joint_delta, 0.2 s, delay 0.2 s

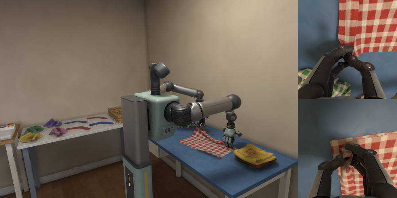R joints 98 17 -120 70 -68 18 -39, 622 -156 860, -4 -1 -100, -100 -5 4, 0, tips 0 -3 140, 23 3 144, 0 15 147, -23 5 144. L joints 105 20 -119 75 -70 20 142, 627 165 922, 0 0 -100, -100 4 0, 0, tips 0 0 141, 23 6 142, 0 -13 148, -23 3 142. Torso joints 722. Base. Camera -630 -1044 1559, 51 84 -21, 85 -53 -5

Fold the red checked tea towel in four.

R514515511536491488521499t500512494i500495498m500483494r500494497 L507512507526494494512500t500486491i500500500m500520492r500502499 B500500500
